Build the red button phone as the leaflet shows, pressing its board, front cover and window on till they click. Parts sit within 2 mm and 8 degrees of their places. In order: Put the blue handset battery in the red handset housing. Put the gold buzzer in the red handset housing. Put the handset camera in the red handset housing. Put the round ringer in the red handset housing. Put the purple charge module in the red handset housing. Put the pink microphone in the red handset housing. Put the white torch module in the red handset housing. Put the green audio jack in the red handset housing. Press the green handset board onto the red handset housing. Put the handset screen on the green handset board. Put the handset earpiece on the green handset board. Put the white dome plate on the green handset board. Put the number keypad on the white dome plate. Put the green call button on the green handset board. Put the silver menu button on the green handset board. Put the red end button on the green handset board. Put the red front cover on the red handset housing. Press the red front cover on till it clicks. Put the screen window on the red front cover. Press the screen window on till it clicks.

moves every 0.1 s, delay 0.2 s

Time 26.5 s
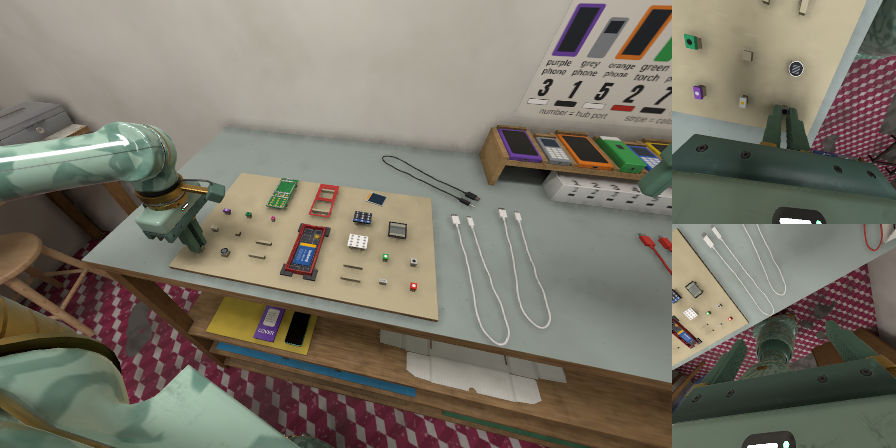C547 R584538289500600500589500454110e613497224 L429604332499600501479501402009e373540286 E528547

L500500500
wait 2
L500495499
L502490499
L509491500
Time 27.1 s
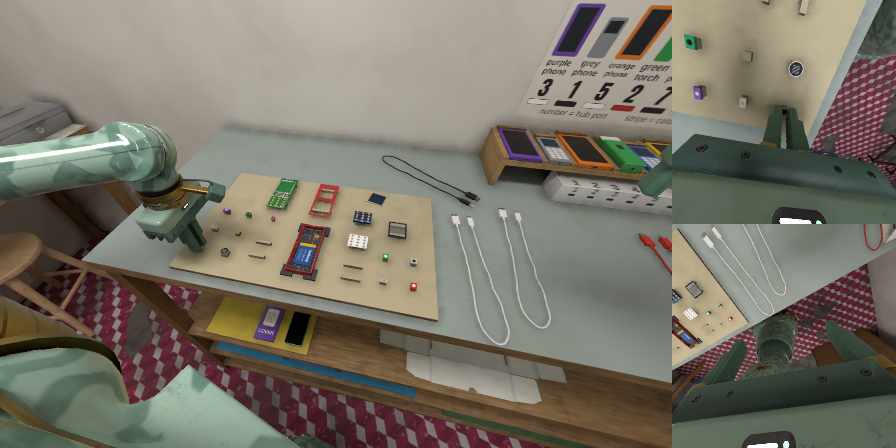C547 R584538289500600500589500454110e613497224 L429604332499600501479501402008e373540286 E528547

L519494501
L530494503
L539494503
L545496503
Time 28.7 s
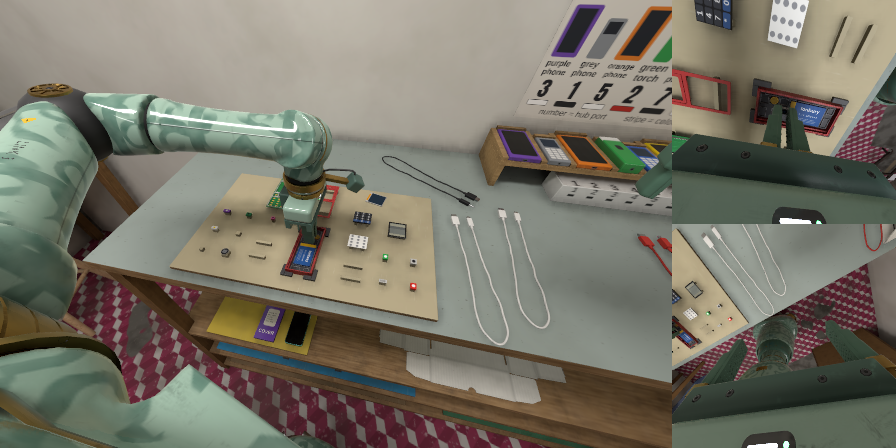C547 R584539289500600500589500454110e613497224 L488603336499600501479501402008e417539329 E528547

hold
L500500500
hold
hold
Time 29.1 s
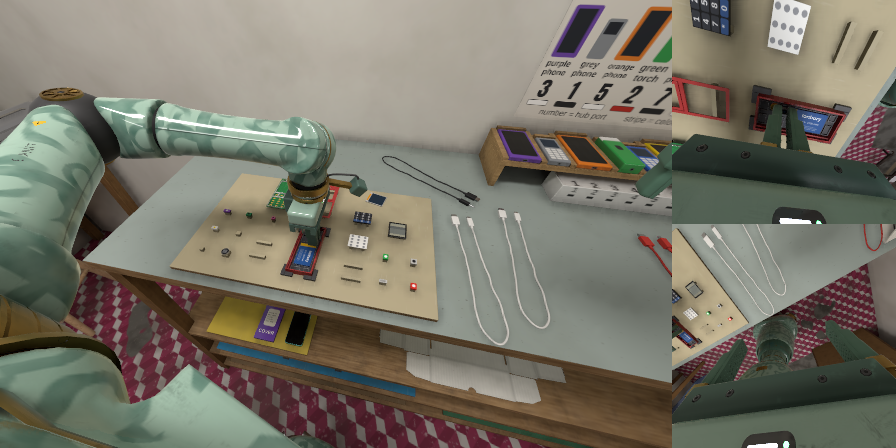C547 R584539289500600500589500454110e613497224 L488605337500600501479501402008e417540329 E528547

hold
L499499499500500500505
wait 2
L500500500
hold
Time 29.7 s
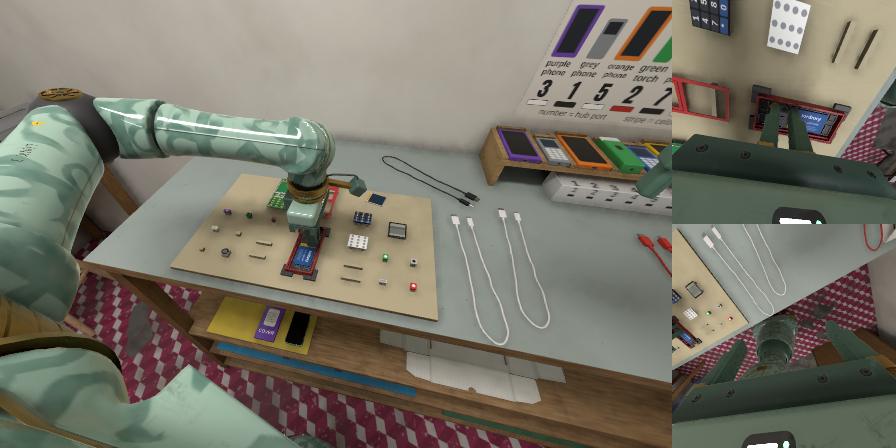C547 R584539289500600500589500454110e613497224 L488605336500600501479501402013e417540329 E528547

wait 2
L500492499
L498486499500500500510
L488488498
L476493495
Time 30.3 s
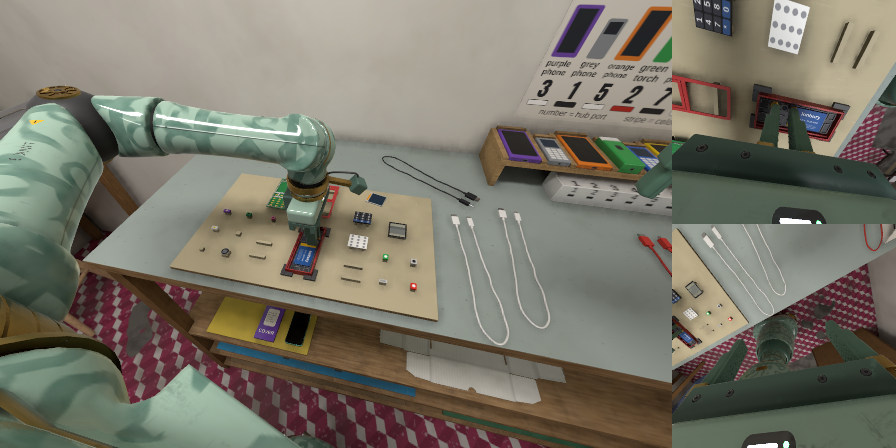C547 R584539289500600499589500454110e613497224 L488603336500600501479501402013e417539329 E528547

L464496493
L455497492
L451498491
L450499491
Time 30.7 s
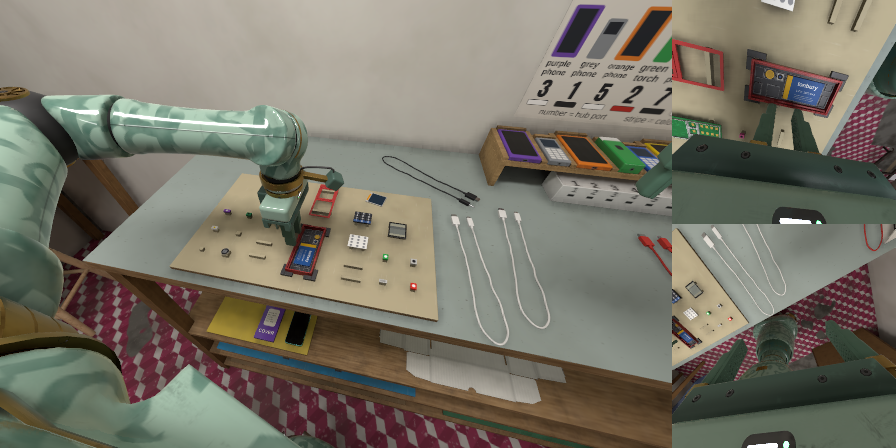C547 R584539289500600500589500454110e613497224 L473600334500600501479501402023e402538321 E528547

L450500491
L453500491
L461504493
L472507495
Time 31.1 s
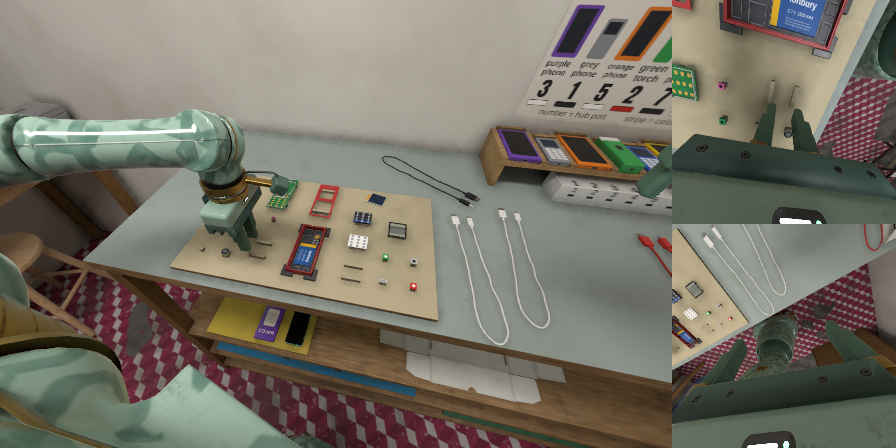C547 R584539289500600500589500454110e613497224 L454600330500600501479501402023e387539308 E528547

L485507497
L496506499
hold
L500501500
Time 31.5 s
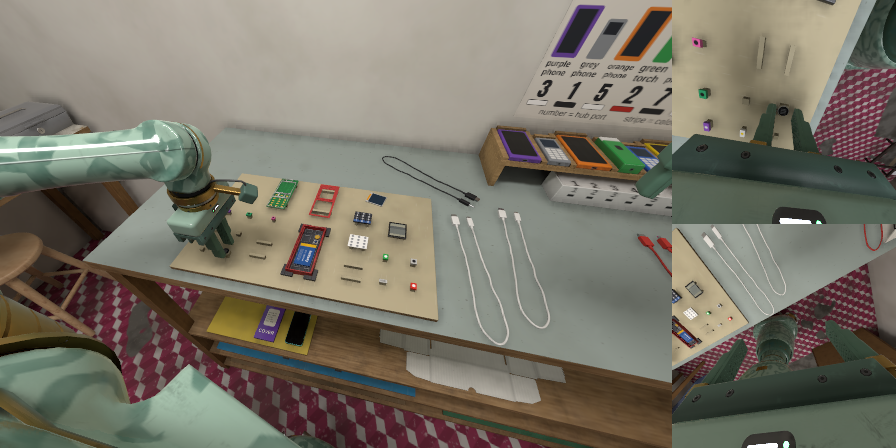C547 R584539289500600500589500454110e613497224 L444603329500600501479501402023e379540297 E528547

hold
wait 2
L500502500
L500505499500501500497
hold
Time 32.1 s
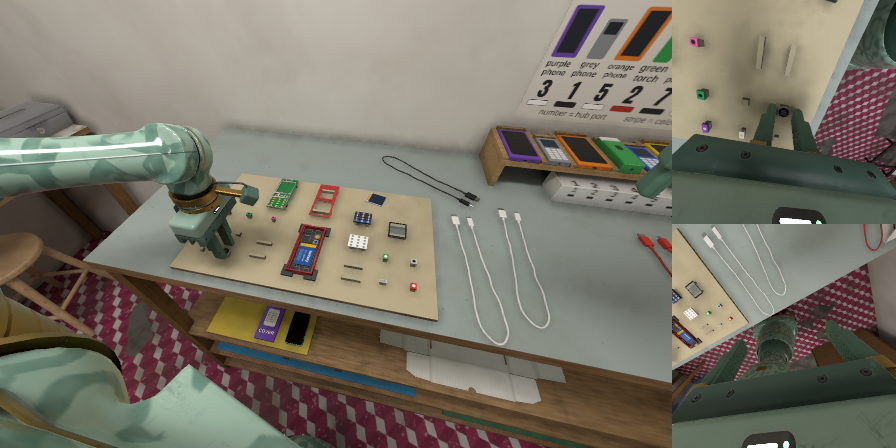C547 R584539289500600500589500454110e613497224 L444603329499600501479501402023e379540297 E528547

L500501500501500499497
hold
L500499499500500500497
hold
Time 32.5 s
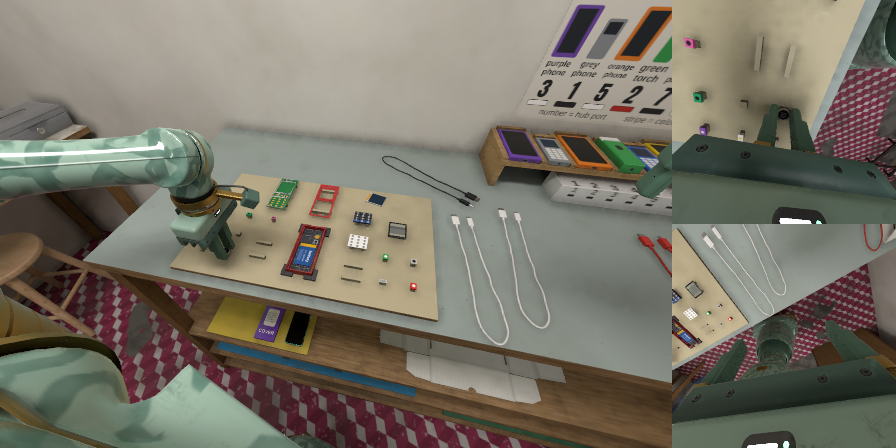C547 R584539289500600500589500454110e613497224 L444605329500600501479501402018e379540297 E528547

hold
hold
L500495500
L501490500
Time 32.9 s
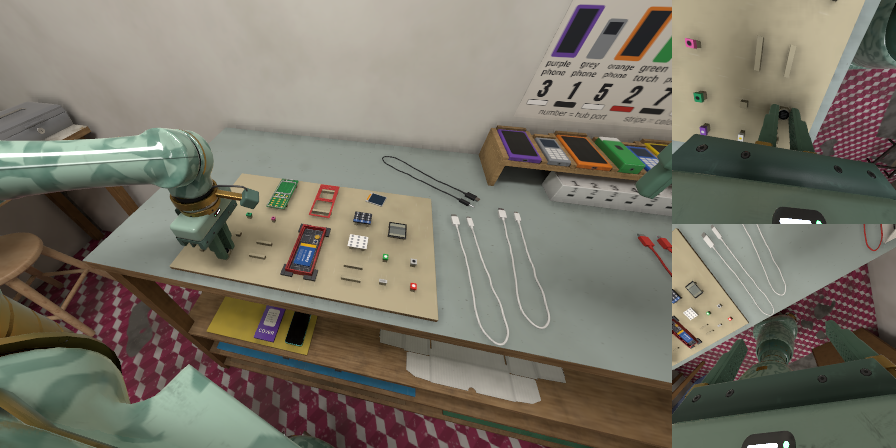C547 R584539289500600500589500454110e613497224 L444605329500600501479501402016e379540297 E528547

L510490502
L521492505
L533494509
L541495510e531494537
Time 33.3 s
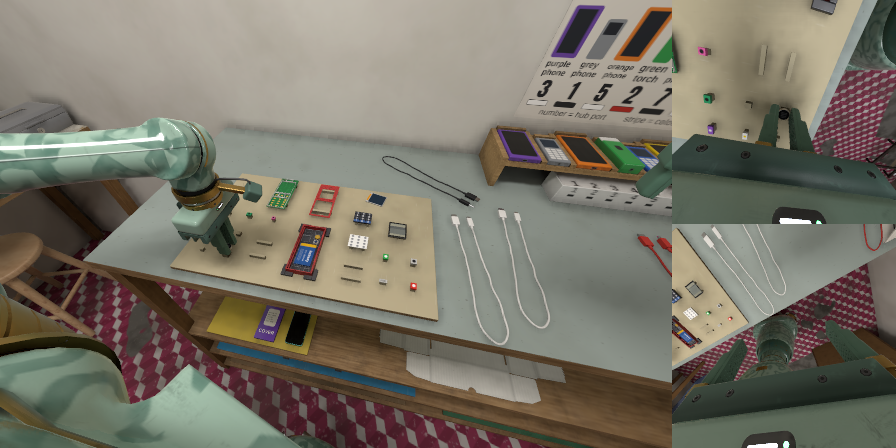C547 R584538289500600500589500454110e613497224 L447601330500600502479501402016e380540299 E528547

L544497510e537495537
L544498511e537496533
L544500510e540496530
L542501510
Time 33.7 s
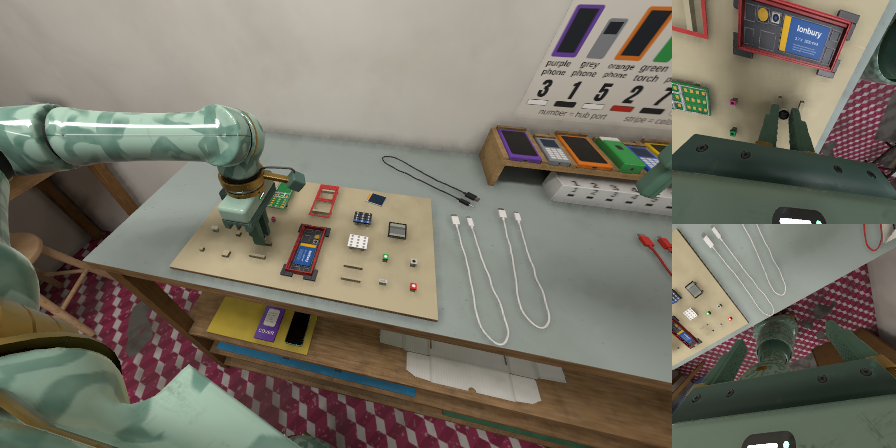C547 R584538289500600500589500454110e613497224 L465599334499600501479501402016e393538314 E528547

L534506509
L525512506
L513512503
L503508501
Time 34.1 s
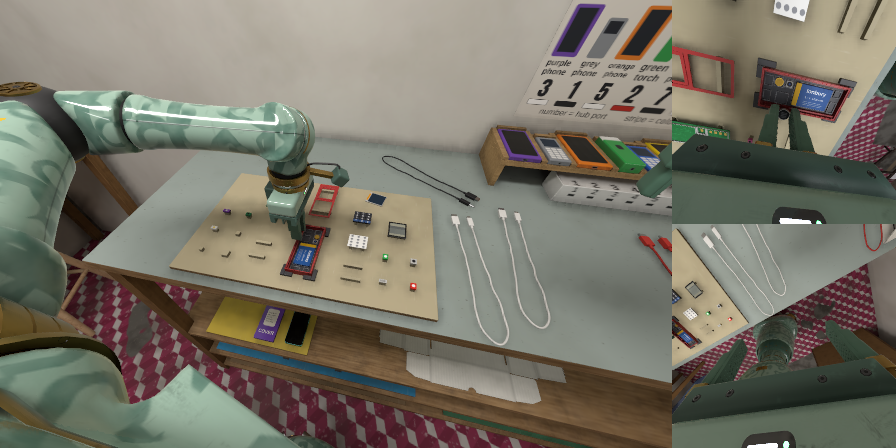C547 R584538289500600499589500454110e613497224 L481601338499600501479501402016e409537325 E528547

L499504500
hold
hold
L500500500
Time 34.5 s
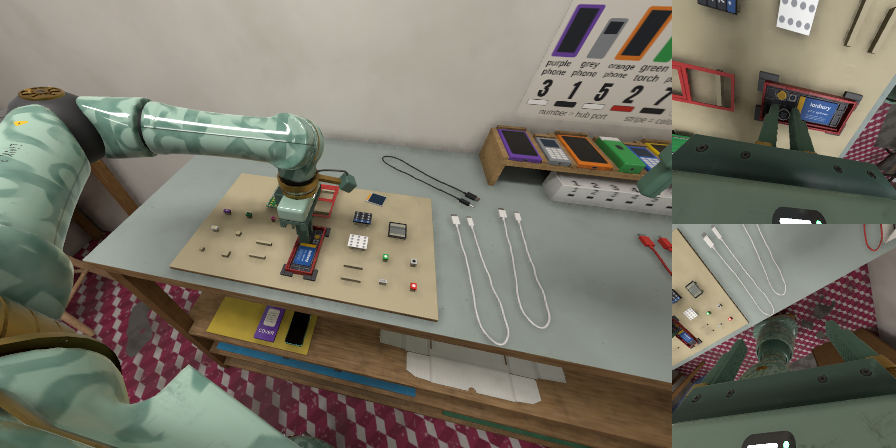C547 R584538289500600500589500454110e613497224 L484605339500600501479501402016e413539327 E528547

hold
hold
L500500499500500500505
hold
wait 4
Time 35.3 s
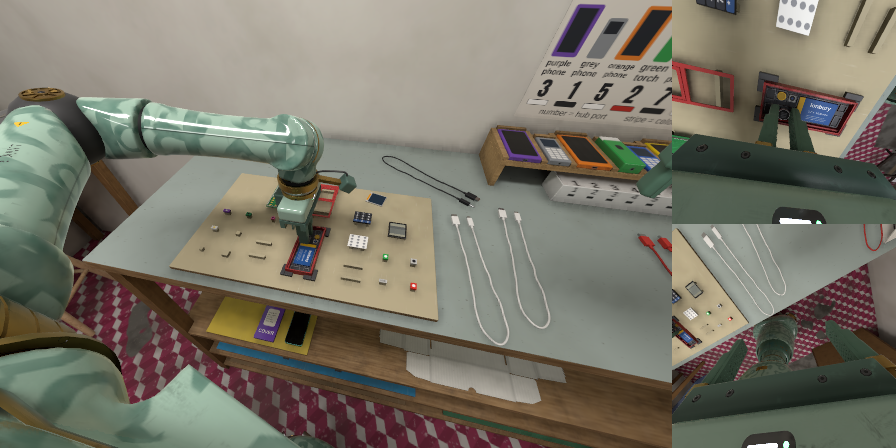C547 R584538289500600500589500454110e613497224 L484605339500600501479501402021e413539327 E528547

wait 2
L500492500
L498486500500500500497
L490489503
L481494507
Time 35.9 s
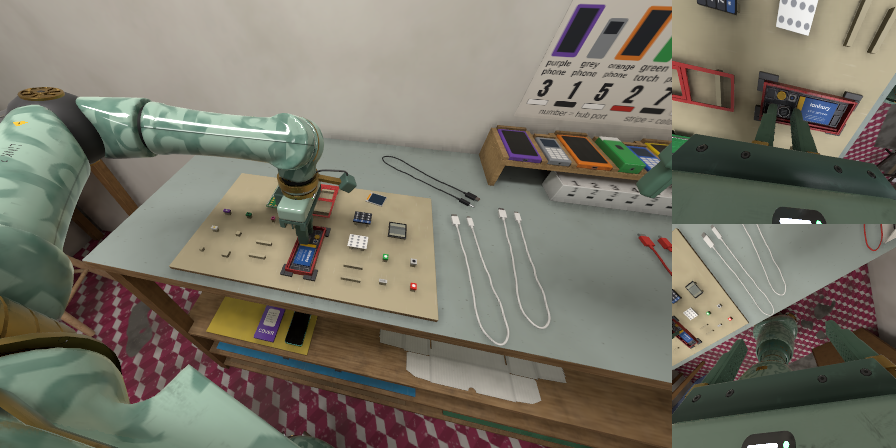C547 R584538289500600499589500454110e613497224 L484604339500600502479501402021e413538327 E528547

L469496512500500500497
L460496516
L455497517
L454498518
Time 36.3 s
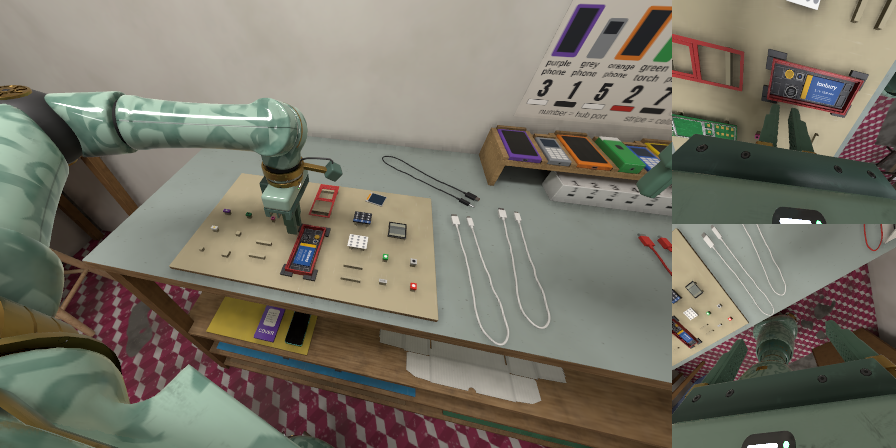C547 R584538289500600500589500454110e613497224 L475600342500600502479502402015e405538323 E528547

L453499519
L453500519500499500500
L456501518
L461502516
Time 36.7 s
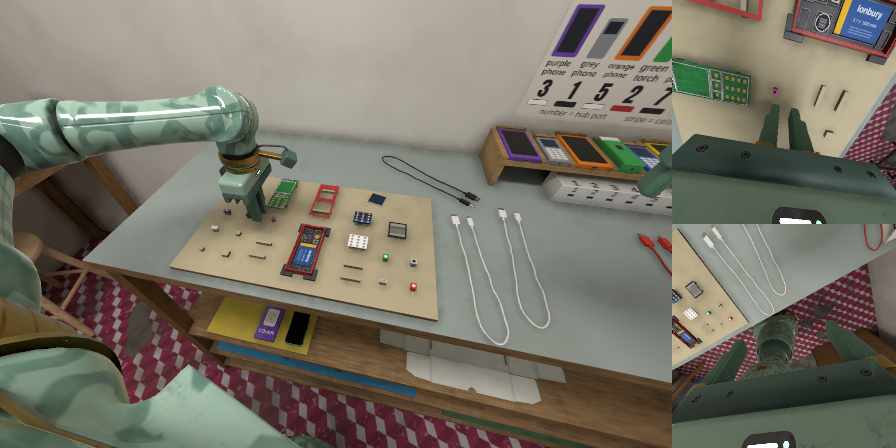C547 R584538289500600500589500454110e613497224 L455599350500600501478501402015e392539313 E528547

L470504512500500501500
L480505508
L490505504
L497504501
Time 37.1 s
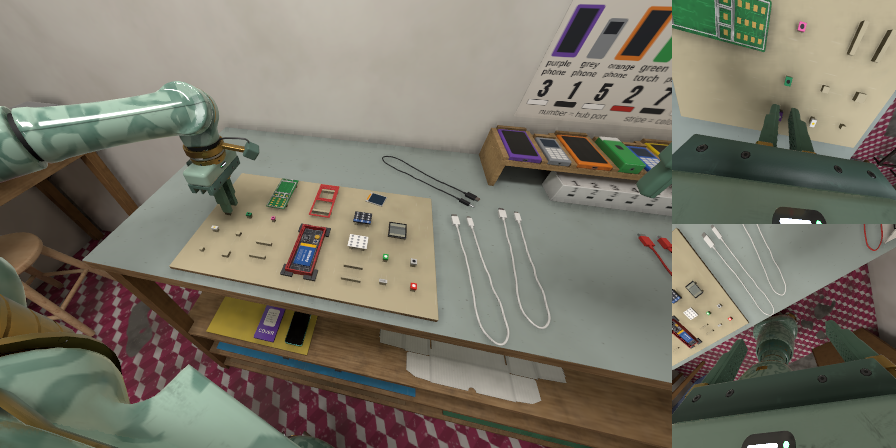C547 R584538289500600500589500454110e613497224 L438600357500600501479501402015e386540307 E528547

L500503499
hold
hold
L500499500
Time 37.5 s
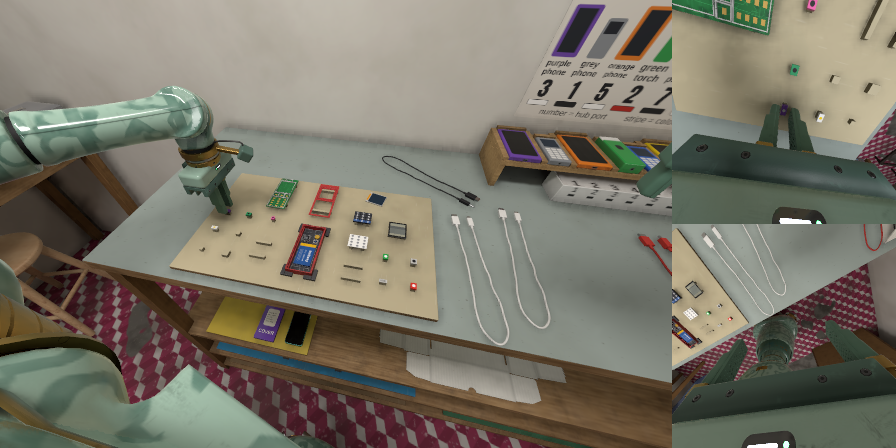C547 R584538289500600500589500454110e613497224 L435603358500600501479501402015e385540306 E528547

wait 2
L500503500
L500505500500501500497
hold
L500501499
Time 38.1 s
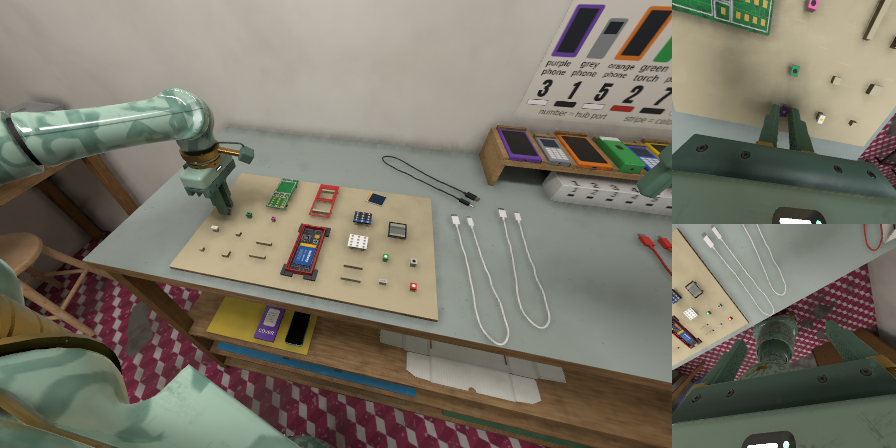C547 R584538289500600500589500454110e613497224 L435604358500600501479501402015e385540306 E528547

L500500499500500500497
hold
L500500500501500500497
hold
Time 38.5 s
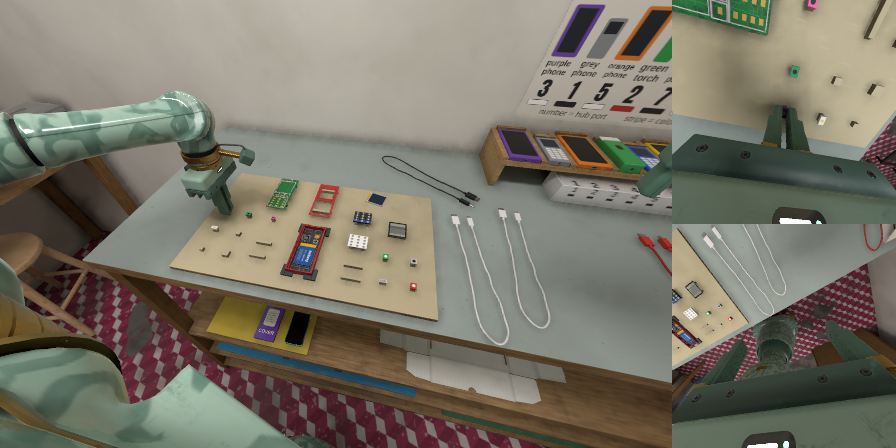C547 R584538289500600500589500454110e613497224 L435604358500600501478501402008e385540306 E528547

hold
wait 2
L500495499
L501490498
L506491494
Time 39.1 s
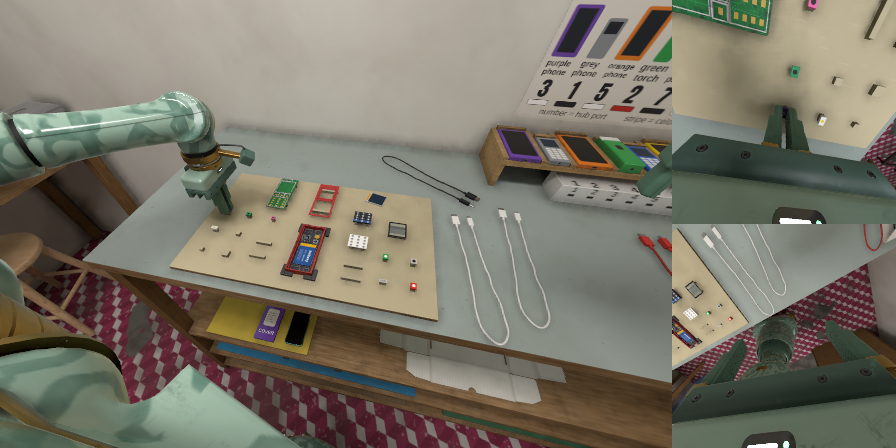C547 R584538289500600500589500454110e613497224 L435604358500600501478501402007e385540306 E528547

L514494487
L523494479
L530494474499500500500
L533496470
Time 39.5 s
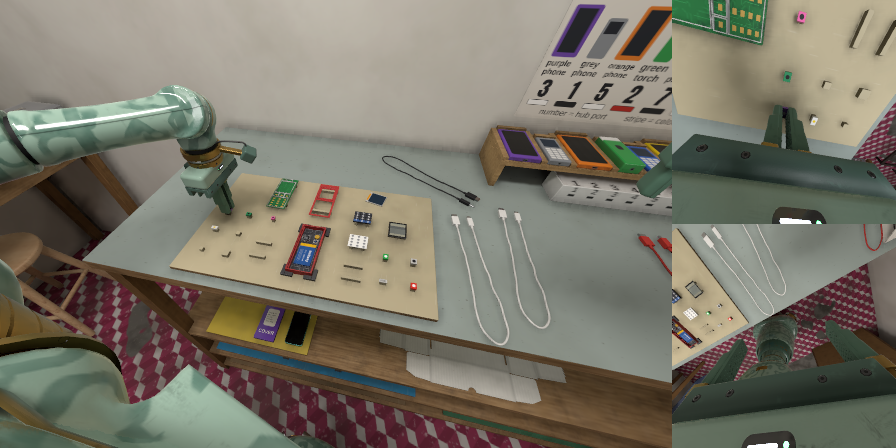C547 R584538289500600499589500454110e613497224 L440601354500600502479502402007e385540306 E528547

L534498469e510497511
L535499468e514496514
L535500468e516495516
L535500468e520497518
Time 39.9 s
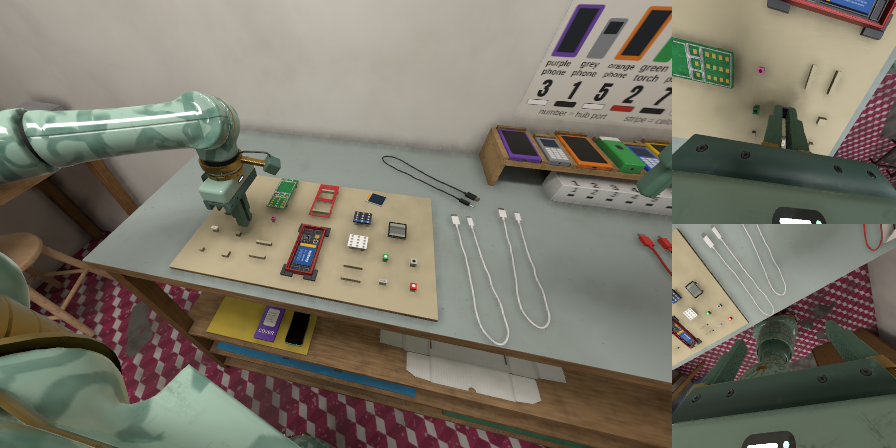C547 R584538289500600499589500454110e613497224 L453599343500600501479501402007e388539310 E528547

L535500469
L533502470
L529504473
L522504480
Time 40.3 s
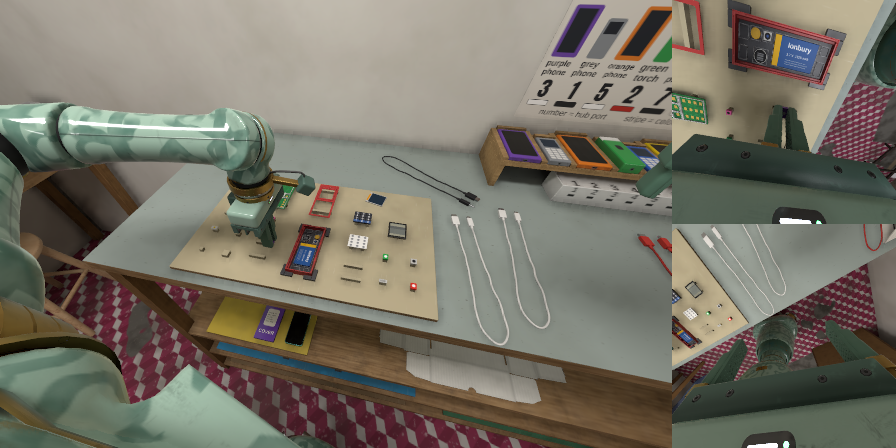C547 R584538289500600499589500454110e613497224 L469600329500600502479502402007e397538318 E528547

L515505487
L507506493
L502506497
hold
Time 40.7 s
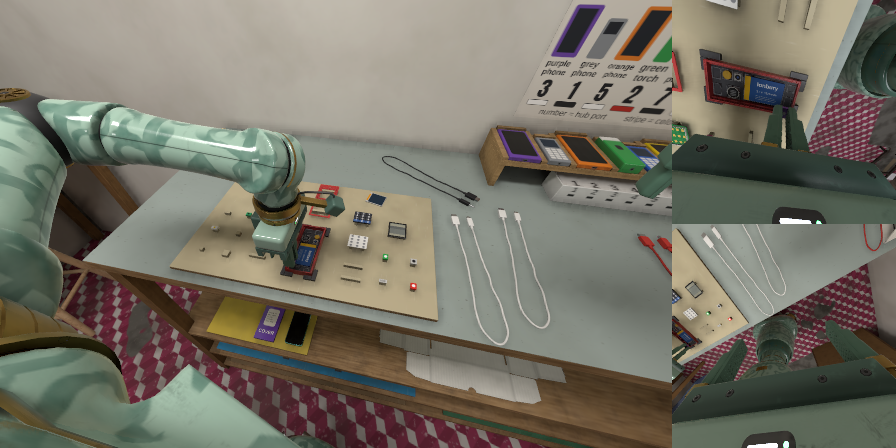C547 R584539289500600500589500454110e613497224 L479602320500600501479501402007e407538324 E528547

L500501500
hold
hold
hold
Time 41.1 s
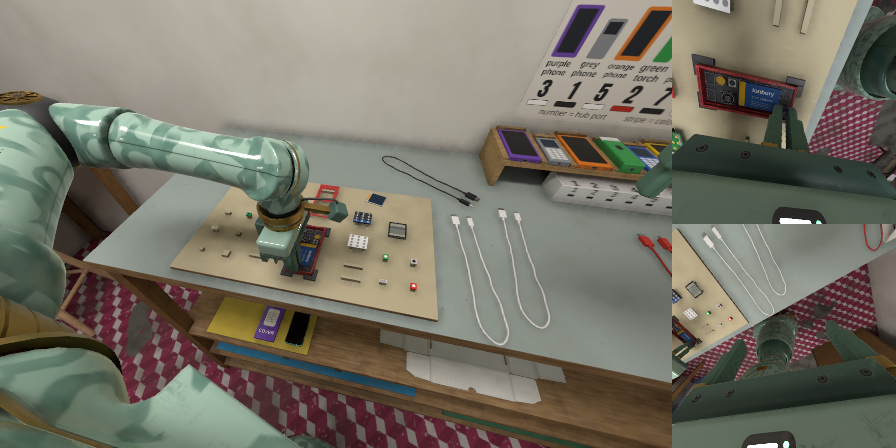C547 R584539289500600500589500454110e613497224 L480604320500600501478501402007e408539324 E528547

L500499500500500500505
hold
hold
L499500499
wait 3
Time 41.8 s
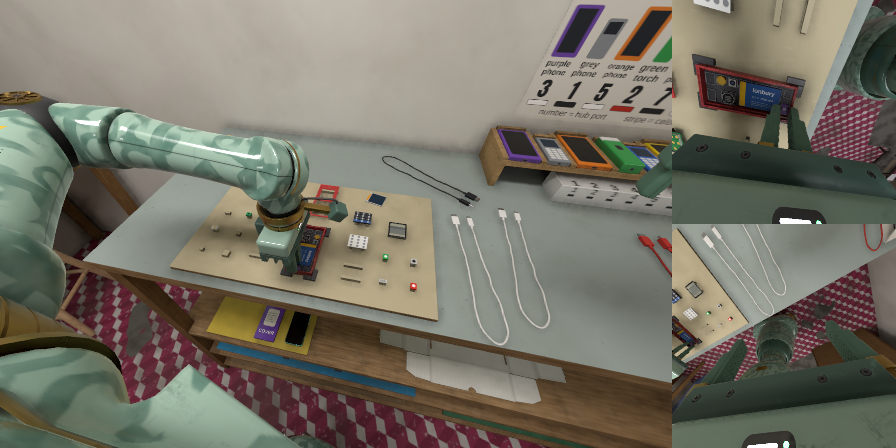C547 R584539289500600500589500454110e613497224 L479604320500600501478501402012e408539324 E528547

L500496500
L499492502500500500503
L495491511
L489492522
L483495535
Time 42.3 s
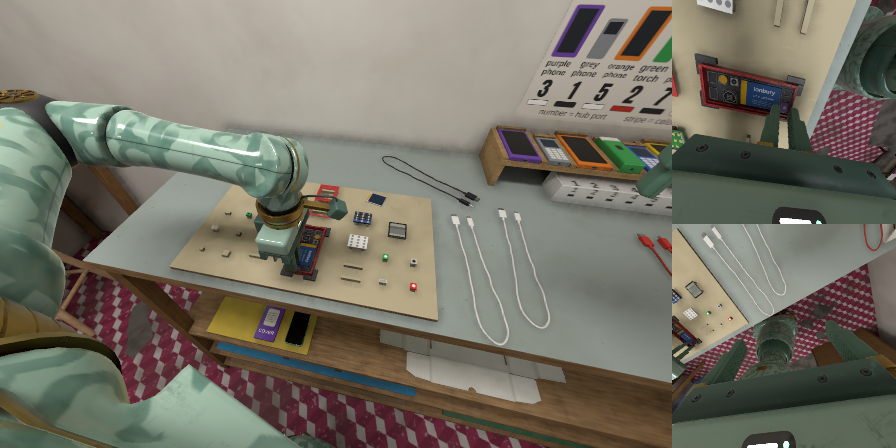C547 R584539289500600500589500454110e613497224 L479602320500600501478501402015e407538324 E528547

L478497544
L477499547
L478500546501499500500
L481503538
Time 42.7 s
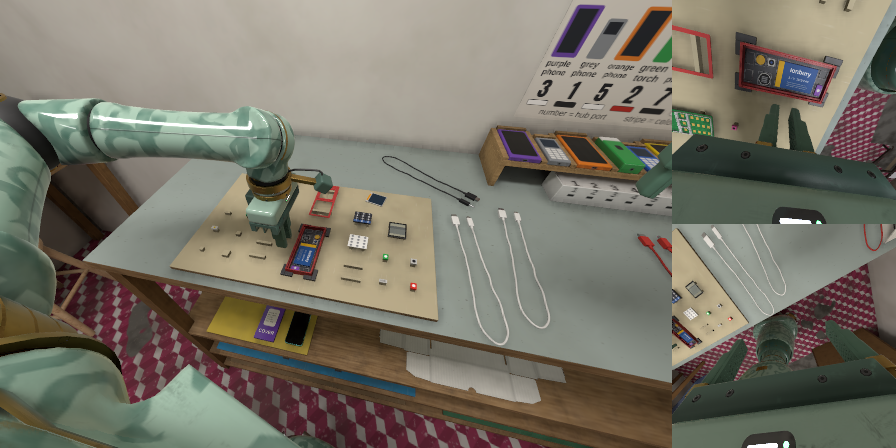C547 R584539289500600500589500454110e613497224 L472600335500600500478500402015e401538321 E528547

L487507527
L493507514
L498505504
L500503500
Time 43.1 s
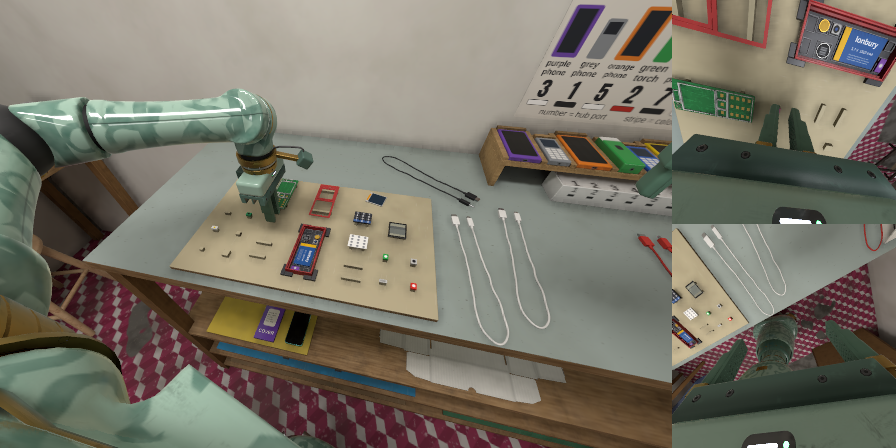C547 R584538289500600500589500454110e613497224 L464601351500600500479500402015e399540319 E528547

hold
hold
hold
hold
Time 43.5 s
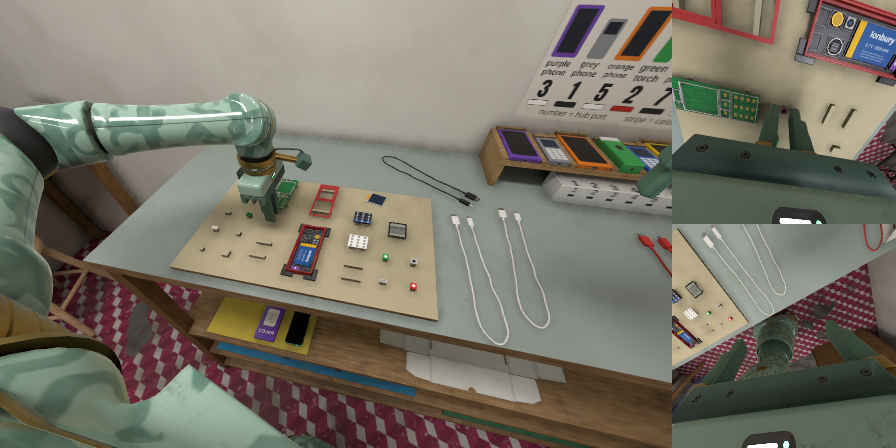C547 R584539289500600500589500454110e613497224 L464603352500600501479501402015e399540319 E528547

L499502499
L499504500500500500497
L500503500
L500501499500500500497
hold
L499500500500500500497
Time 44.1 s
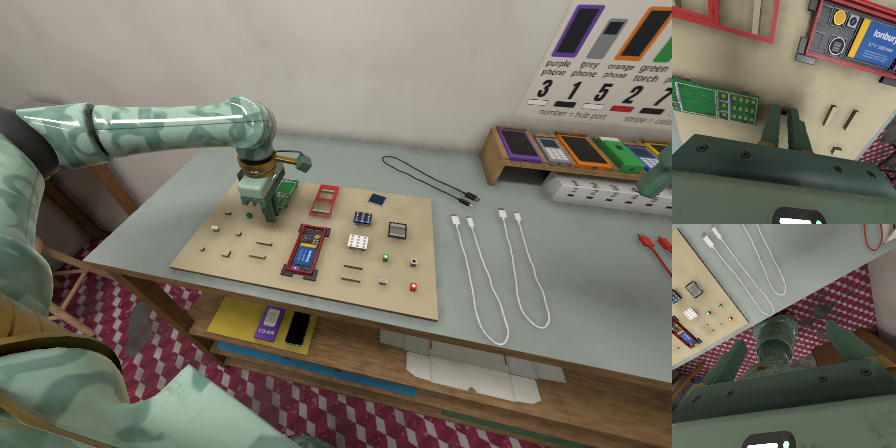C547 R584539289500600500589500454110e613497224 L464604353500600501479501402012e399541319 E528547

L500500500
hold
hold
L500495500
